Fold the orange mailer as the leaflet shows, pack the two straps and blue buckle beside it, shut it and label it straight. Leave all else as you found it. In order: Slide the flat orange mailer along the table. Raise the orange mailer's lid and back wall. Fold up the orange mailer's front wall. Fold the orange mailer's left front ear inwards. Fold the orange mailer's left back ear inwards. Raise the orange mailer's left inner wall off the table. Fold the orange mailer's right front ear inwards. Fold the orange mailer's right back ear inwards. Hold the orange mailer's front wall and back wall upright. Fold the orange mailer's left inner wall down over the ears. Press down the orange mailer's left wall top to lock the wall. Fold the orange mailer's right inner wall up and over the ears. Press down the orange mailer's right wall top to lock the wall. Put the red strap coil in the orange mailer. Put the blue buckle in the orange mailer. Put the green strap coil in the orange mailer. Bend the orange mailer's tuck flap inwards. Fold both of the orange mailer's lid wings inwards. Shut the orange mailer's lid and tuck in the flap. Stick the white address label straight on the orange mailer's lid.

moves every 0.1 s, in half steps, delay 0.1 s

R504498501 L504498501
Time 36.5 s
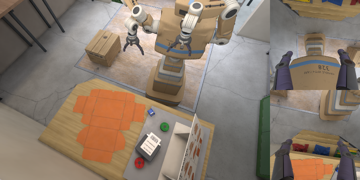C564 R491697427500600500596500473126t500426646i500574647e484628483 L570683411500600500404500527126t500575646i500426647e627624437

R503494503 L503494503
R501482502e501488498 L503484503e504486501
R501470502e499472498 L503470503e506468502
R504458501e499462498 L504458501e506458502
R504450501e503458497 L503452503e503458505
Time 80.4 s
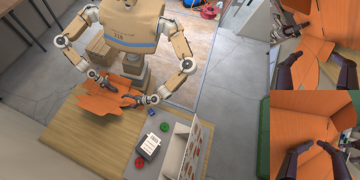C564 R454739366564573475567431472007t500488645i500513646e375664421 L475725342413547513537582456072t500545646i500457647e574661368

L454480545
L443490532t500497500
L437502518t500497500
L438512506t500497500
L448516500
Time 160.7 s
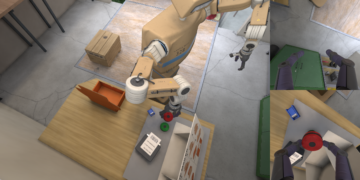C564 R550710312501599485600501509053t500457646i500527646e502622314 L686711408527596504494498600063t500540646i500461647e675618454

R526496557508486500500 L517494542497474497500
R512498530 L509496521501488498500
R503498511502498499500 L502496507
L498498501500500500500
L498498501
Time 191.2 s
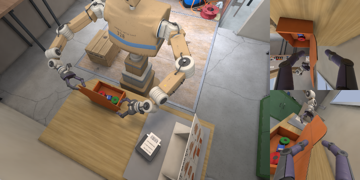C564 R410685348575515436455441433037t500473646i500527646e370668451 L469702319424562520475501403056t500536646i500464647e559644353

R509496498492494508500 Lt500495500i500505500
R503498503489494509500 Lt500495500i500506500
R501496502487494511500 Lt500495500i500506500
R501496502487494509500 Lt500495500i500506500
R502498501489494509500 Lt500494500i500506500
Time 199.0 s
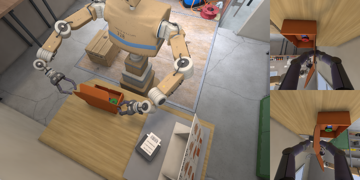C564 R391702348566560454551509586022t500481646i500519646e380650437 L468703320424562520475501403000t500507645i500493647e559644353

R518510501t500504500
Rt500504500i500495500
Rt500504500i500495500
Rt500504500i500495500
Rt500504500i500495500
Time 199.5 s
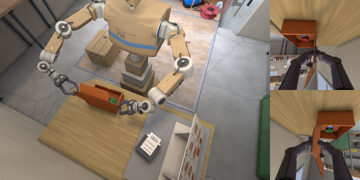C564 R392703348565560454551510585009t500486646i500512646e380650437 L468703320424562520475501403000t500507645i500493647e559644353

Rt500505500i500495500
Rt500505500i500495500
Rt500499500i500495500
Rt500498500i500495500
R504496507t500507497i500491496 Lt500484492i500529482
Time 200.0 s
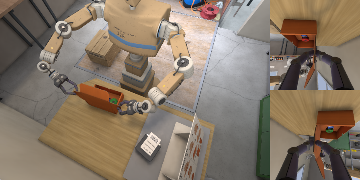C564 R392703348565560454551510585002t500488646i500506647e380650437 L468703320424562520475501403000t500507645i500493647e559644353

R504496509t500516494i500482490
Rt500521490i500475484
hold
Rt500519490i500474484
hold
R504496507500502500500 L501496504499498498500
R506496510504508501500 L500496506499492498500
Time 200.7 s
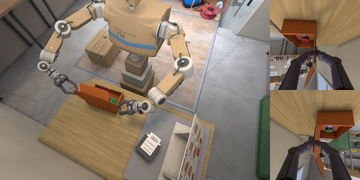C564 R393703348565560454552510585000t500492645i500505646e379649438 L468703320424562520475501403000t500507645i500494646e559644353

R508496515508520502500 L499496510499482496500
R514496523510534501500 L498496516500472494500
R517496530512542501500e465462552 L495494519500464494500
R519496530512544501500 L493494519500460494500
R521496529513546499500 L490496520500460494500
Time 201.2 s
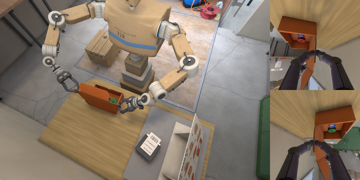C564 R395703352550565443573504568000t500492646i500505646e370638451 L468703322425566502498501400000t500507645i500494646e567642354

R524496525513548499500 L488496522500460494500e498486501
R530496521512546501500 L487496523502460492500
R534496518514546502500 L484494527505460491500
R535498516514546502500 L484496529505460489500t500482490i500527483
R535498516512546503500 L484496529504462487500
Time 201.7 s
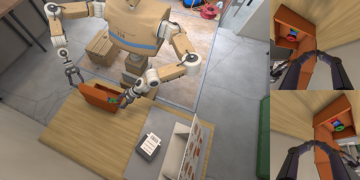C564 R400703358522573435595499530000t500492645i500505646e370631454 L465702326435572476536501407000t500508646i500495646e563638354

R538496513509544505500 L481496532503464488500
R541498509509540505500 L476498535503466490500
R543500504507534504500 L474498532500468492500
R544502498506528502500e564480441 L472500534500472494500
R542504497506520502500 L473500530500478494500
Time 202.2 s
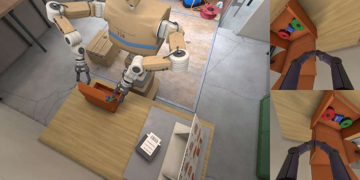C564 R409703360494577437600502493000t500492645i500505646e383624441 L460703334452578459563499423000t500508645i500495646e543632356

R532502498506514502500i500475485 L481500522501486496500
R523502500504508501500 L487500515501492498500
hold
hold
hold
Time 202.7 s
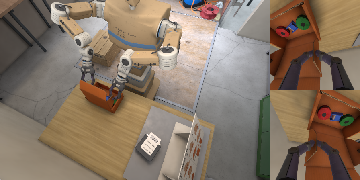C564 R413703360487578439598503483000t500492645i500506647e389623437 L457703337458578455571497429000t500508645i500494646e536630358

R509502505500498500500 L500500508498500499500
R510506509495496503500 L499504512496500501500e491498504
R508512515492496506500 L500510521489502503500
R507518519490494507500 L501516525484500504500
R506522522485494510500 L503522528482500505500
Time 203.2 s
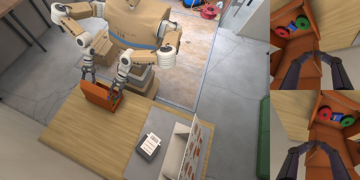C564 R414705362485575435599506484000t500492645i500506647e388624437 L457705339457574449571494430000t500508645i500494646e533631359

R504526524482494514500 L504524530479502507500
R505528520481496516500 L505528528478502506500
R505530518481496516500t500517492i500473484 L507532527476504506500
R506530516481496516500 L508532523478504504500
R506528514484496514500 L509530519478504504500e446524524
